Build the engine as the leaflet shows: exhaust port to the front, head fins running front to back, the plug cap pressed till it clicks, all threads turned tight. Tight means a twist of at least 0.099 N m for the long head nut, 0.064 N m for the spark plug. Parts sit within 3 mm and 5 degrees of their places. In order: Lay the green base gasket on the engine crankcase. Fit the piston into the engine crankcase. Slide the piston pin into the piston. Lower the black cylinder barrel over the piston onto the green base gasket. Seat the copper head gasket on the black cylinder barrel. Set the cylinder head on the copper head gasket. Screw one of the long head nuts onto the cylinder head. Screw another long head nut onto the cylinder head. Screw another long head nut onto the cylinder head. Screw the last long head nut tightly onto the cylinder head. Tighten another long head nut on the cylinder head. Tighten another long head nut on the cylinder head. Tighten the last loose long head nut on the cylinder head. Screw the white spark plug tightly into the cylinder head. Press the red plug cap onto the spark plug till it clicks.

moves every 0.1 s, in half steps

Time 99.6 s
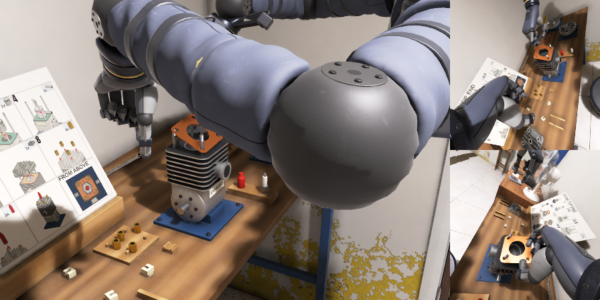C525 R490587485499600491428493431018t517524606i517570608m507543574r490541565l479539560e553549572 L471573413500600500529500404025t515481625i515426626m506457574r490460566l478461560e521535325

R512492478502560515500i500499500
R510496478504560516500
R508498479505558514500
R505502481505556512500
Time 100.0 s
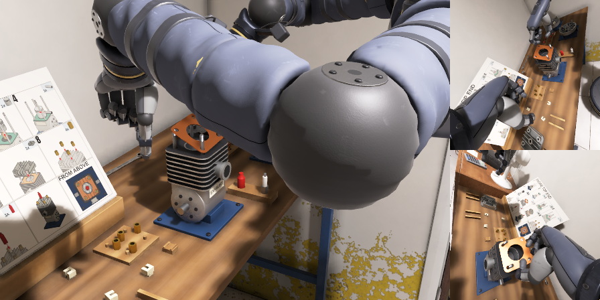C525 R492585481485599497407485467017t517524606i517569608m507543574r490541566l479539560e547553567 L471573413500600500529500404025t515481625i515426626m506457574r490460566l478461560e521535325

R505506481508552510500
R507510481510550509500
R507512481510550509500e432514420
R505512483509544506500e441510418
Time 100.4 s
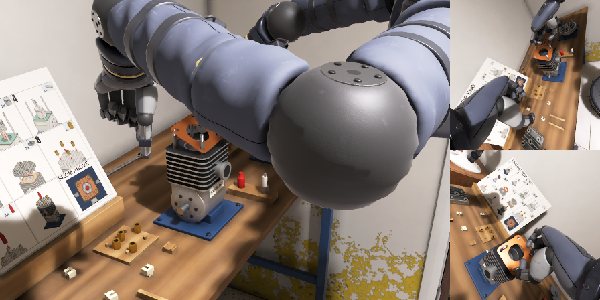C525 R493586477479597509402479503017t517524606i517569608m507543574r490541566l479539560e534559552 L471573413500600500529500404025t515481625i515426626m506457574r490460566l478461560e521535325

R504512485509538505500e444484429
R504512485510534503500e434414437
R504510486510532503500e431356434
R503508490508532502500e446356423
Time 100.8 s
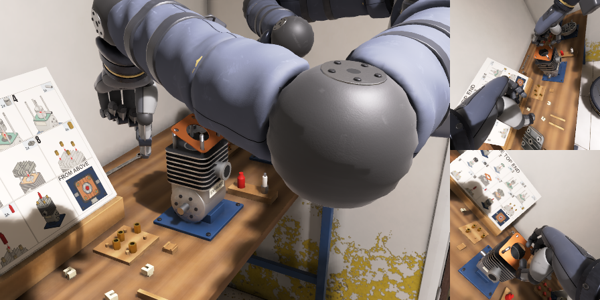C525 R494588474479596520407474527017t517524606i517569608m507543574r490541566l479539560e520544538 L471573413500600500529500404025t515481625i515426626m506457574r490460566l478461560e521535325

R502506492506528502500e468404435 Le501498498
R502504494504518501500e483444454
R502504499502510501500 Le500500500
hold
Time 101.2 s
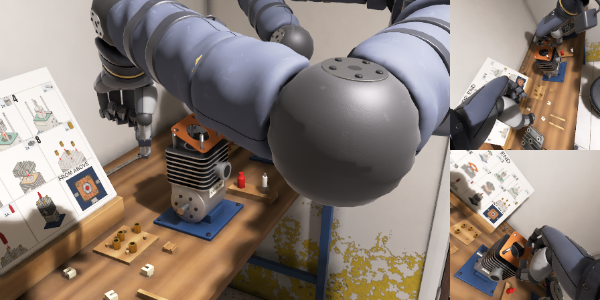C525 R495589473481595527413472539017t517524606i517569608m507543574r490541566l479539560e516530527 L471573413500600501529501404025t515481625i515426626m506457574r490460566l478461560e521534325

hold
hold
hold
hold
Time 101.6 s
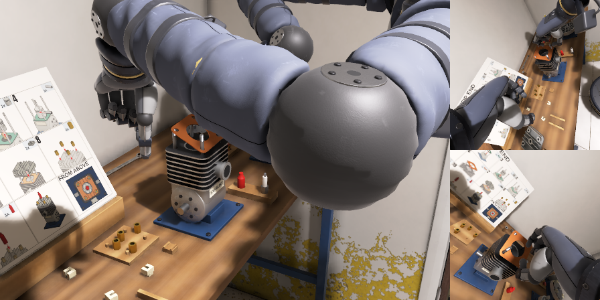C525 R495589473482595527413472540017t517524606i517569608m507543574r490541566l479539560e516531527 L471573413500600501529500404025t515481625i515426626m506457574r490460566l478461560e521535325

hold
R502502501
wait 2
R501508498502502501500e497486487
R501514498505504503500e494478478
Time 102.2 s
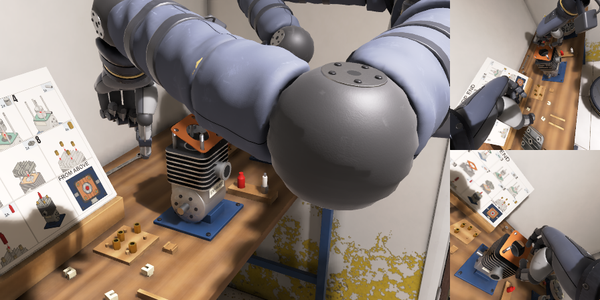C525 R495589473482595527413472540017t517524606i517569608m507543574r490541566l479539560e515530526 L471573413500600500529500404025t515481625i515426626m506457574r490460566l478461560e521535325

R499520496509506505500e491472456
R497526495512508507500e490470445
R497530495514510508500e490476437
R497532497514508508500e492490446
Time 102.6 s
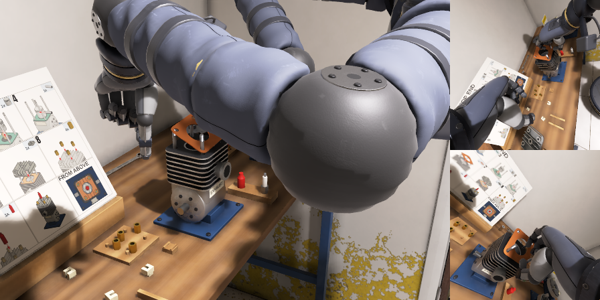C525 R495594473479591536417464542017t517524606i517569608m507543574r490541566l479539560e513526515 L471573413500600500529500404025t515481625i515426626m506457574r490460566l478461560e521535325

R495528503511506505500e495498464
R496528507e498504483
R496524507e499510502
R498522508499500502500e500518508
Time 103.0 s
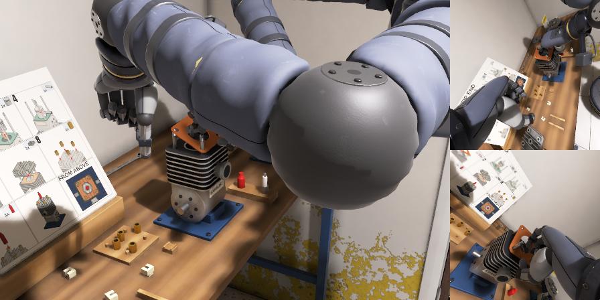C525 R493599474478588541419460543017t517524606i517569608m507543574r490541566l479539560e512527511 L471573413500600501529500404025t515481625i515426626m506457574r490460566l478461560e521535325

R497518510e501516513
R496514507e501510513
R497512503
R499508504
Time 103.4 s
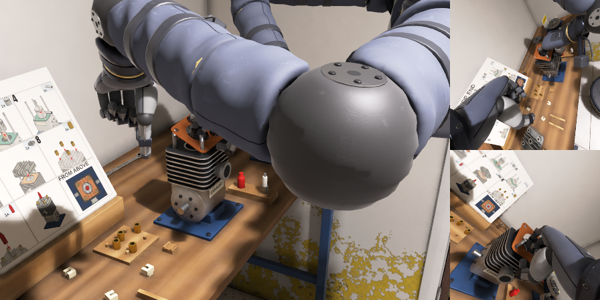C525 R493602475477588541419459543017t517524606i517569608m507543574r490541566l479539560e513531512 L471573413500600501529500404025t515481625i515426626m506457574r490460566l478461560e521535325

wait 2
R500502500
hold
Rt500504500i500496500
Ri500495500
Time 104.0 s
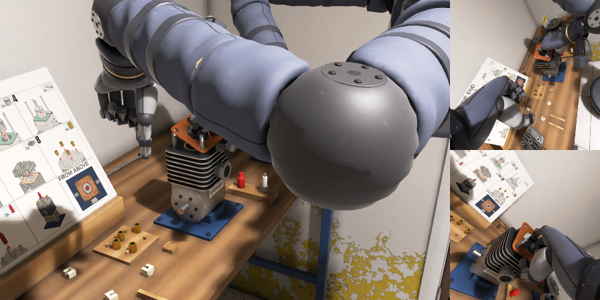C525 R493603475477588541419459543014t517526606i517567608m507543574r490541566l479539560e513531512 L471573413500600500529500404025t515481625i515426626m506457574r490460566l478461560e521535325

hold
Rt500503500i500495500
Ri500495500
Ri500495500
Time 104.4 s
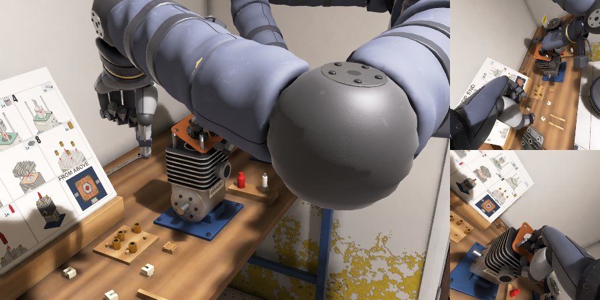C525 R493603475477588541419459543007t517530606i518561608m507543574r490541566l479539560e513531512 L471573413500600500529500404025t515481625i515426626m506457574r490460566l478461560e521535325

Rt500502500i500495500
Rt500503501i500499500
Rt500504500i500500499
Rt500504500
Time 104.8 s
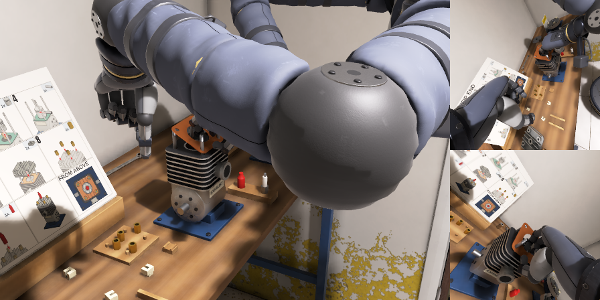C525 R493603475477588541419459543004t517533606i518561608m507543574r490541566l479539560e513531513 L471573413500600500529500404025t515481625i515426626m506457574r490460566l478461560e521535325

Rt500504500
hold
Rt500502500
hold
Rt500502500
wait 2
Rt500501500
hold
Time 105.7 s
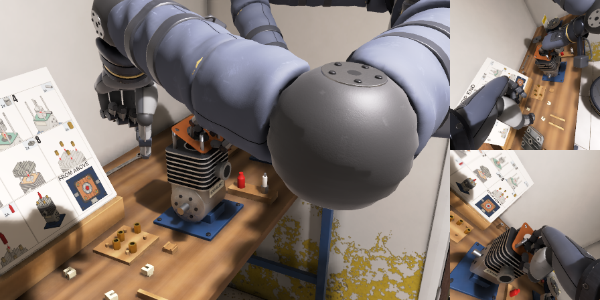C525 R493603475477588541419459543000t517538606i518561608m507543574r490541566l479539560e513531513 L471573413500600500529500404025t515481625i515426626m506457574r490460566l478461560e521535325

hold
Rt500498500
Rt501499499i501498499r500500499l500500499
Rt501500499i501497499m500500497r500500497l500500497
hold
Rt500501499i500496498m500500497r500500497l501500497
Rt500502499m500500497r500500497l501501497
Ri500495498m500500497
Rt500502499i501495497m500500497r500500497l500501498
Rt500502499i501495497m500500497r500501497l500500498
Rt500502499i501495497m500500497l500500498
